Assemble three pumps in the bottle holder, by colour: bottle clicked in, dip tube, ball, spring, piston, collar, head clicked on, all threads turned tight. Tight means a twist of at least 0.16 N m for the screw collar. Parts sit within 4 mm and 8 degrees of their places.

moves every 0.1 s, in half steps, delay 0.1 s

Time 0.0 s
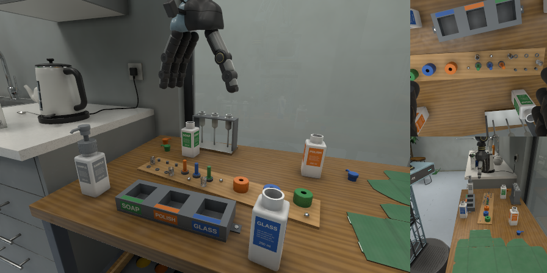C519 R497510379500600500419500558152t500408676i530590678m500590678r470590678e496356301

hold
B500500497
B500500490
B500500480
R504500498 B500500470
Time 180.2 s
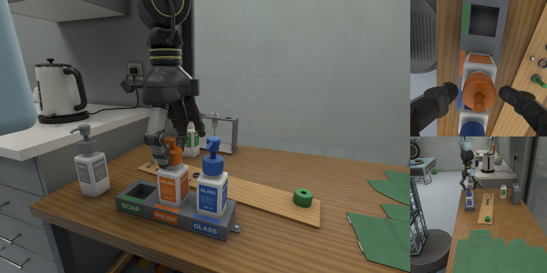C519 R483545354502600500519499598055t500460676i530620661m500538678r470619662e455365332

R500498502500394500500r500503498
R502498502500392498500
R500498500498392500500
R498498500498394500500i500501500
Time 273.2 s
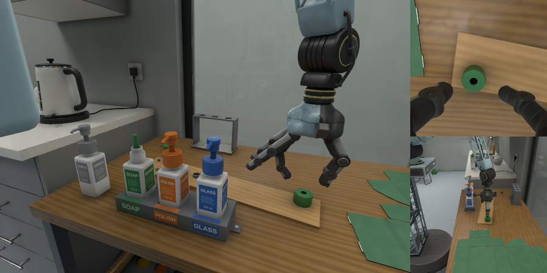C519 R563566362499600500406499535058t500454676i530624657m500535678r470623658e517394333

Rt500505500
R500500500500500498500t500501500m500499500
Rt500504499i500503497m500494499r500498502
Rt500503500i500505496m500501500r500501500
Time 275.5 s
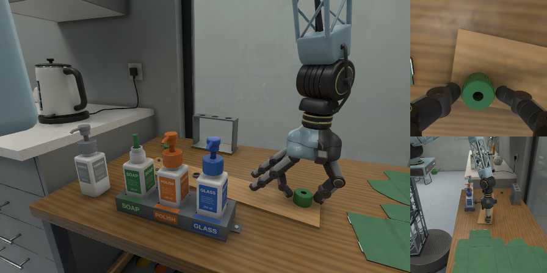C519 R563577362500600500406500535045t500464676i530621661m500533678r470625657e522403336

Rt500505500m500495500
R500494500t500505500m500495500
R496470501500496500500t500502499m500496499r500499501
R492438499500490500500t500506498i500501499m500489497r500495504
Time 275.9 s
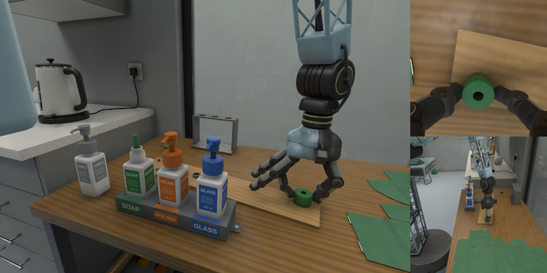C519 R563577362500600500406500535037t500469676i530621661m500529678r470625657e521403336

R482406498500478500500t500510497i500496503m500482494r500493506e460424473
R471388498500468500500t500511497i500493505r500493506e449410465
R466380501500462500500t500512496i500493505m500482494r500492506e444406457
R464378501498460500500i500496503r500492506
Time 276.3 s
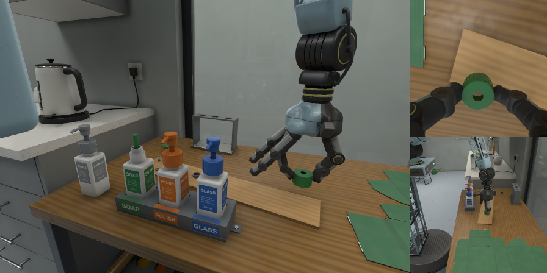C519 R560560362500600501402500521035t500469676i530613666m500527678r470619662e514388330

R464378501498460502500t500512497r500492506
R462378501498460502500i500501499r500492505
R451386499498458500500r500492505
R434398501498456500500e434428446
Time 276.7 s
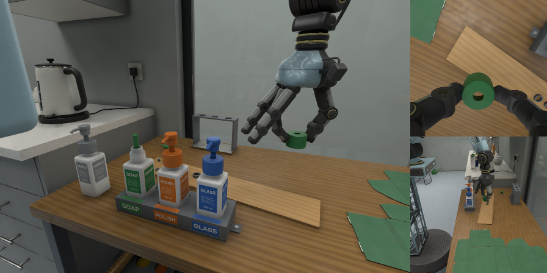C519 R551532362500600501401500489034t500470676i530607671m500527678r470607670e500365315

R407428500498456500500r500494503e434442457
R387456501498456502500e439454466
R375482501498456502500i500504497r500495502e444466477
R373494501500458500500r500495502e448474485
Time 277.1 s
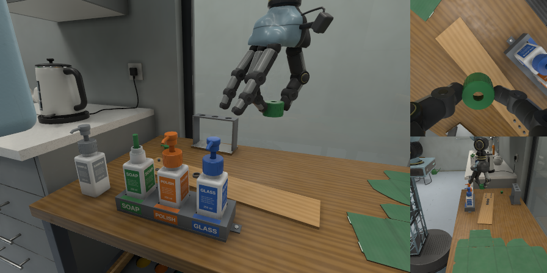C519 R532518362500600500409500458034t500470676i530603673m500527678r470600674e487355308

R371502501500460500500r500495502e450478491
R373500501498462502500e452482490
R373500501498462502500e455484492
R373500501500460502500e455486492
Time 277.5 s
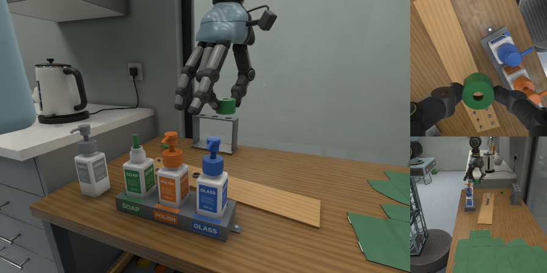C519 R508518362501600500423500437034t500470676i530602674m500527678r470596676e478352306

R373500499500460502500
R373500499500462502500
R375500501498462500500
R379506500498462500500
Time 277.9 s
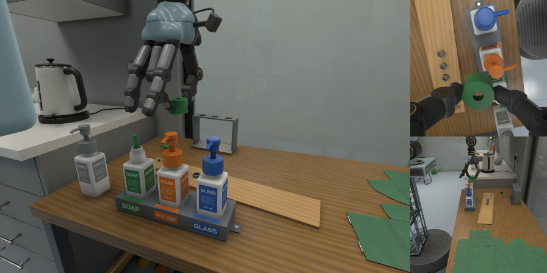C519 R482518362500600500443500418034t500470676i530602674m500527678r470595676e469349305

R403532501500470502500
R436558501500480502500e497528555
R468568500500490502500
R490560499
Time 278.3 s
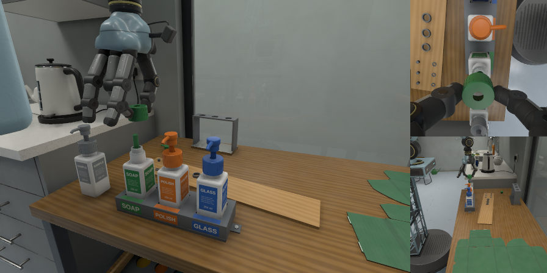C519 R462524362501600500463500407034t500470676i530602674m500527678r470595676e462351311

R500550498
R502542500
R502526502
R500508500
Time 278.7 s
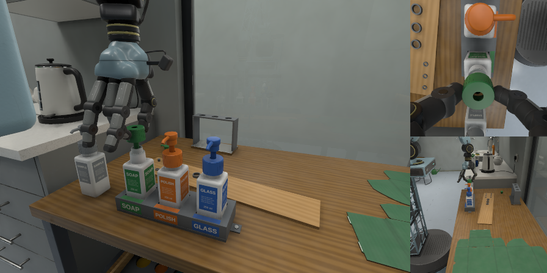C519 R461535362500600500464500407034t500470676i530602674m500527678r470595676e463358321

hold
hold
hold
hold
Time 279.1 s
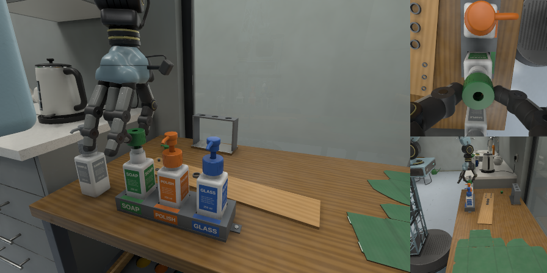C519 R461536362500600500464500407034t500470676i530602674m500527678r470595676e463358322

hold
R500504500498500502500
R500510502499500506500
hold
hold
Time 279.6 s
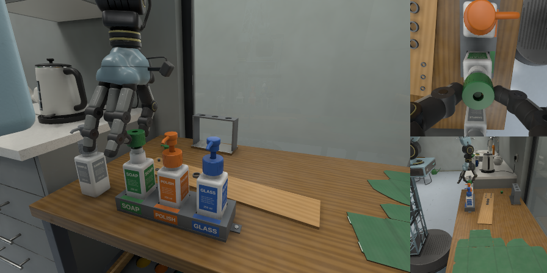C519 R460537363498600499464499407034t500470676i530602674m500527678r470595676e466359323

R498500498e510502501
R498502498e512504502
R500504500
R498504500
